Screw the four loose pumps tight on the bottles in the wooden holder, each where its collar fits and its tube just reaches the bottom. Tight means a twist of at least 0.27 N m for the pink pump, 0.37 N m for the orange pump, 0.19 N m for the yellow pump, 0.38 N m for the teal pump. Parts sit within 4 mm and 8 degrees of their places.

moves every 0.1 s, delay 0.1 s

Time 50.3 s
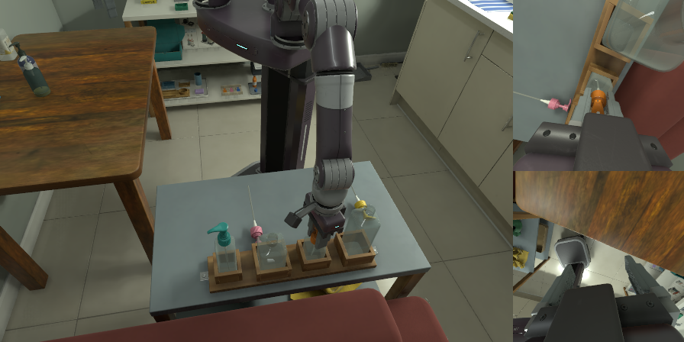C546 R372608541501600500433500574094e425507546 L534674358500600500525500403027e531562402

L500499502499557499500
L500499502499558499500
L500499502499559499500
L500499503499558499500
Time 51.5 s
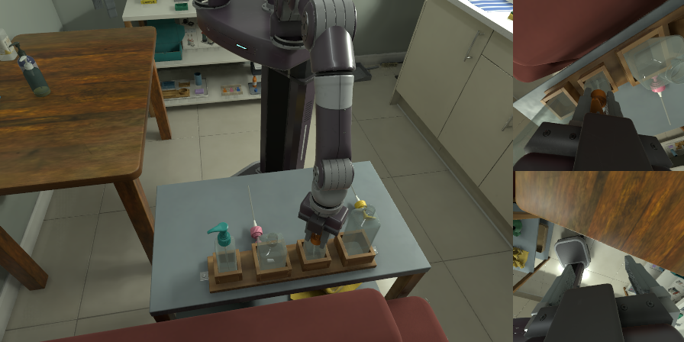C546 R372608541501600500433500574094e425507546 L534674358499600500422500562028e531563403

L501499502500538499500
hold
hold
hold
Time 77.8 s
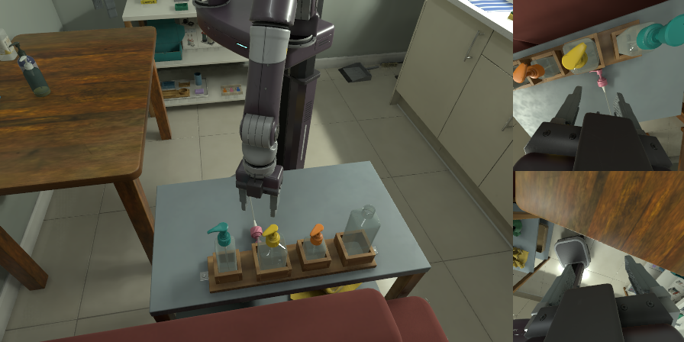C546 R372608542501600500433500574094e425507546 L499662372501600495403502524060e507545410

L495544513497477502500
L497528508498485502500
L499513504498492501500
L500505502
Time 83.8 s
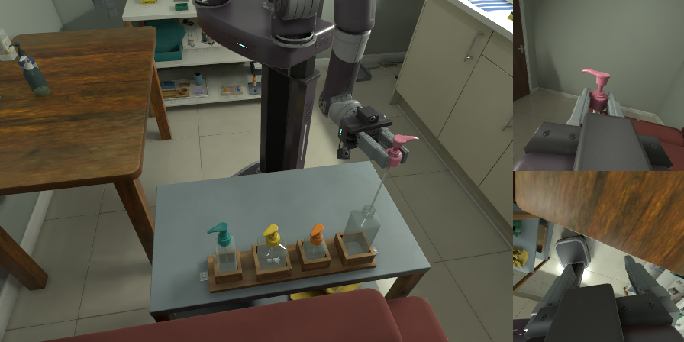C546 R372608542501600500433500574094e425507546 L562610359530491405405501470031e543545420

L498558505495500498500
L499557505493500498500
Re500499500 L499555505493500498500e500570501
Re500498500 L500542503495500499500e497552508
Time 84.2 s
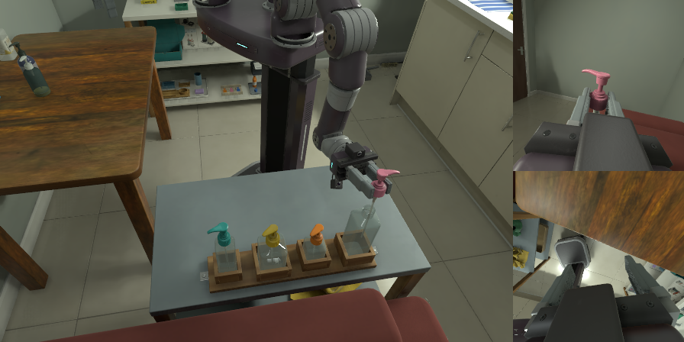C546 R372608541501600500433500574094e425507546 L562634360529483406405501470031e545572414

Re499499499 L500526502e497531509
L500512501500500500500
L500505501
hold
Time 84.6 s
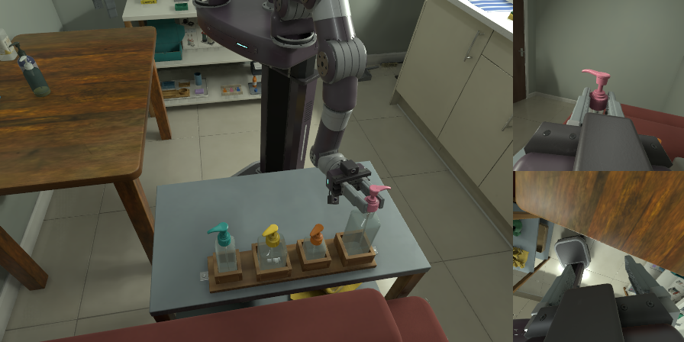C546 R372608542501600500433500574094e425507546 L562644360529479407405501470031e544588417

hold
hold
L500501501
L500502501
L500501500
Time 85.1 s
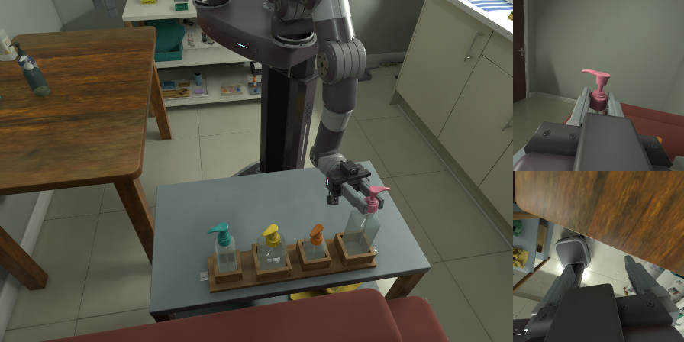C546 R372608542501600500433500574094e425507546 L562645360529480407405501470031e544588417

L501500499
L501499498
L501500499501500500500
L501502500503500501500
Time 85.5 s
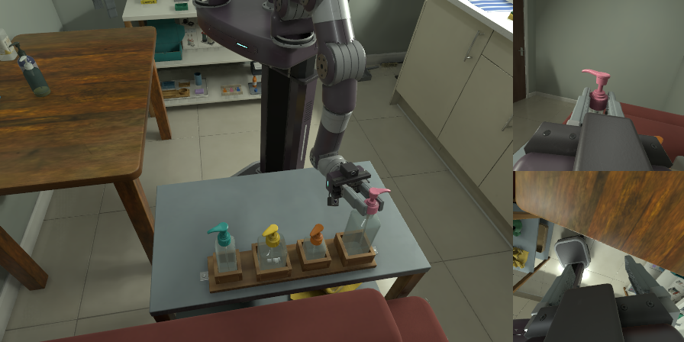C546 R372608542501600500433500574094e425507546 L562645359529480407405501470031e544589417

L500504502505500502500
L500502502504500501500
hold
hold
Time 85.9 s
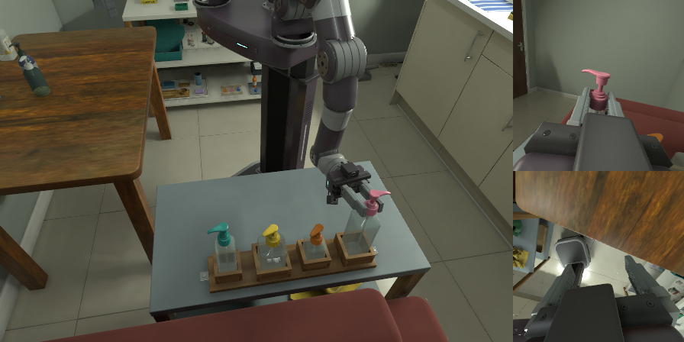C546 R372608542501600500433500574094e425507546 L562646359529485406405501470031e544587417

hold
L500502501502500501500
L500504501505500502500
L500504501505500502500
L500502501503500501526
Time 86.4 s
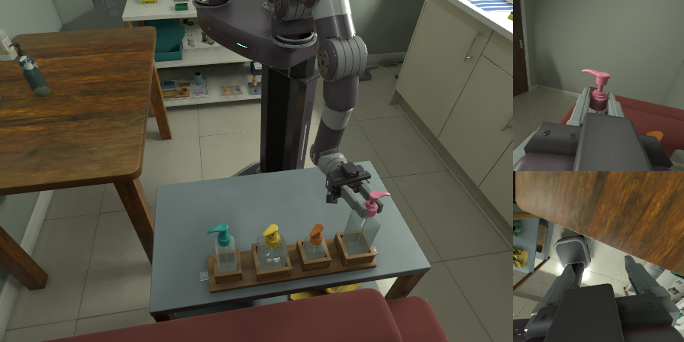C546 R372608541501600500433500574094e425507546 L562648359530489405405501470031e544586416

L500501501
hold
hold
L500499501500500501537
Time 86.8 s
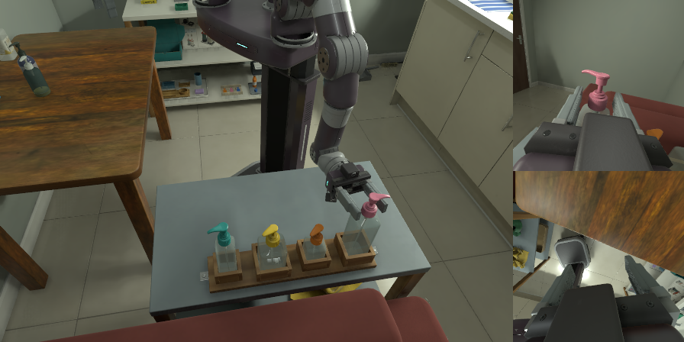C546 R372608542501600500433500574094e425507546 L562648359530491405405501470057e544585416

L500500501502500501500
L500500501505500502500
L501500500511500503500
L501500500516500505500
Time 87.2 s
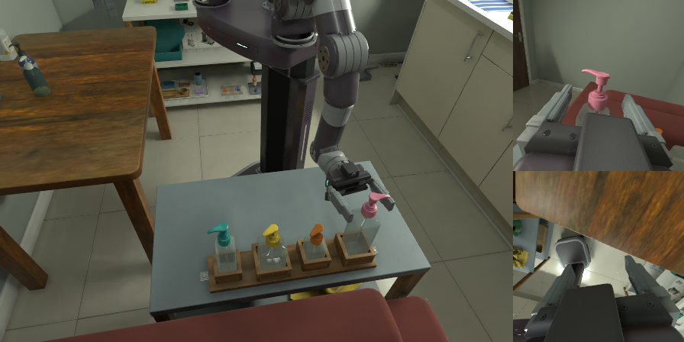C546 R372608542501600500433500574094e425507546 L562649359530495405405500470094e544583416

L501500500521500507500
L500500500525500509500
L500500501528500510500
L500501501529500509500
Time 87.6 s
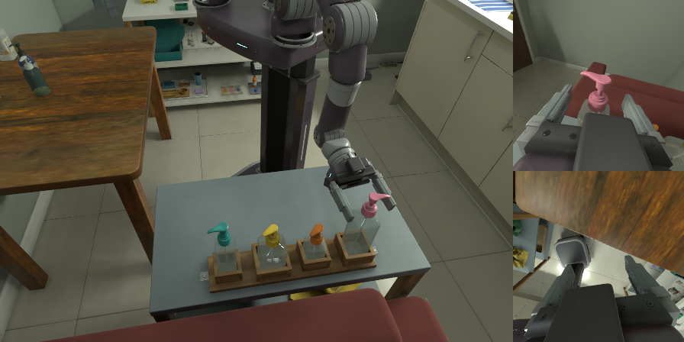C546 R372608542501600500433500574094e425507546 L562649359529525408404500470094e544566416

L500501501529500509500
L500501501529500510500
L500500502529500510500
L500500502530501509500
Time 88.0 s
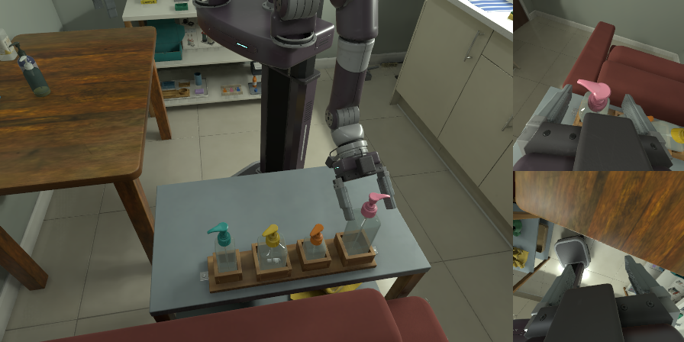C546 R372608542501600500433500574094e425507546 L561650360523563426405500470094e544547418

L500500502530501509500
L501500502530500509500
Re500501500 L500500502529500509500e504499486
L499500502528499509500
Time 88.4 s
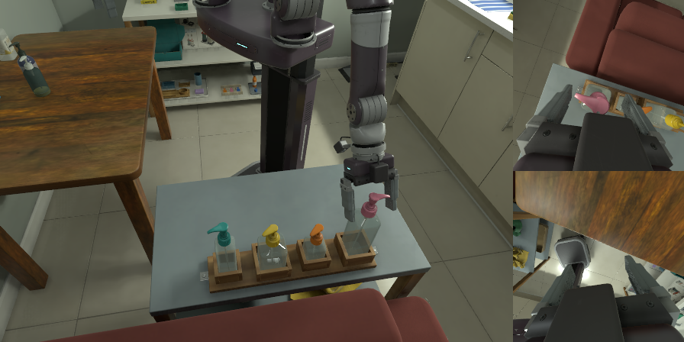C546 R372608542501600500433500574094e425507546 L562650361513590459404500471094e544538417

L499500502524493510500
L500500503519485508500
L500500503512474507500
L500499503507465504500
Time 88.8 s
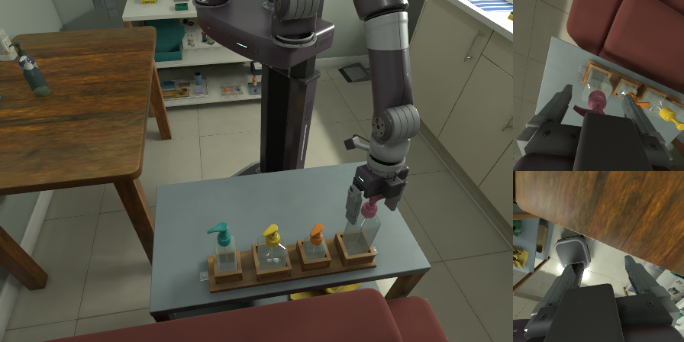C546 R372608541501600500433500574094e425507546 L561650361502600493408499461094e546543411

L500499502503458503500
L500499501501454501500
L500500502500452501500
L500499502500452500500
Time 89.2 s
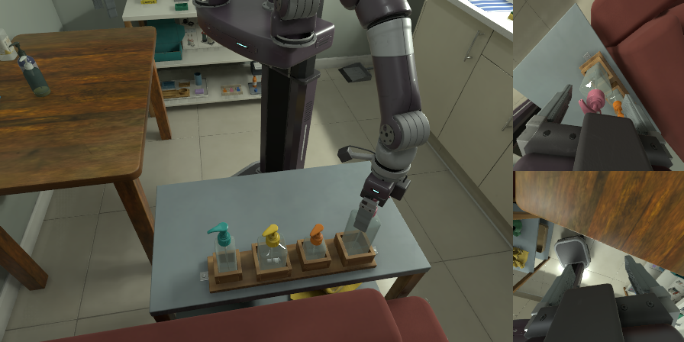C546 R372608541501600500433500574094e425507546 L561650361500600500444500417094e546546410

L500499501500452500500
L500499501500451501500
L500499501499451501500
L500499501499455500500
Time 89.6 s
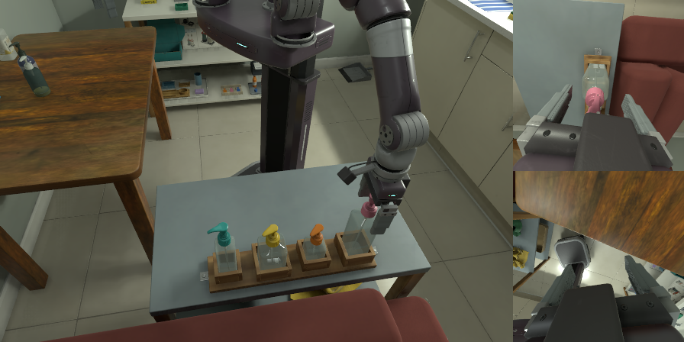C546 R372608541501600500433500574094e425507546 L561651361500600500511500401094e546546410

L500499501500472500500
hold
hold
hold
